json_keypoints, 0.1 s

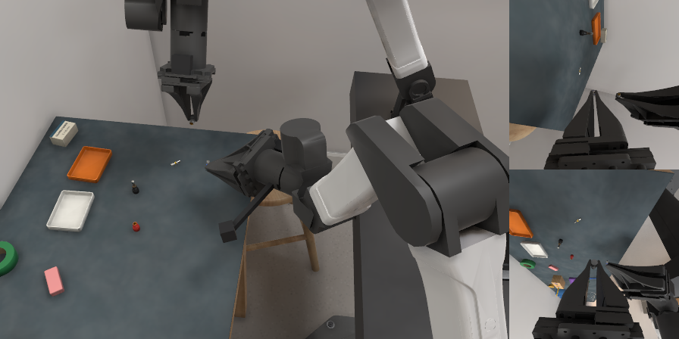R 463 -178 127, 1 48 -88, -100 0 -1, 11. L 417 -97 82, 78 -55 -30, 35 -1 94, 4. Camera 288 394 673, 7 -64 -76, -99 -12 1
{"right": {"points": [461.7, -235.8, 232.8, 478.1, -178.4, 127.6, 447.4, -178.3, 127.3]}, "left": {"points": [323.1, -30.9, 117.4, 421.1, -96.7, 92.7, 412.7, -96.5, 70.3]}}

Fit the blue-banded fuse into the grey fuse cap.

{"right": {"points": [462.5, -232.7, 231.9, 473.6, -175.2, 126.7, 452.9, -175.2, 126.5]}, "left": {"points": [318.7, -34.1, 116.3, 416.8, -100.2, 93.7, 410.7, -99.7, 74.6]}}
